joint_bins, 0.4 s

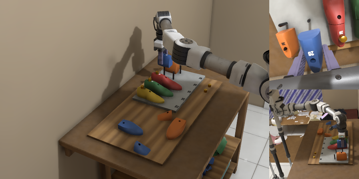R joints 4 96 94 56 83 90 124, 810 -348 124, 0 0 -100, 6 100 0, 37. Torso joints 631. Base. Camera 199 1065 928, 41 -74 -54, -89 -46 -4

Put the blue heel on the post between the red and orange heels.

128 121 132 129 132 121 128 60 128 128 128 128
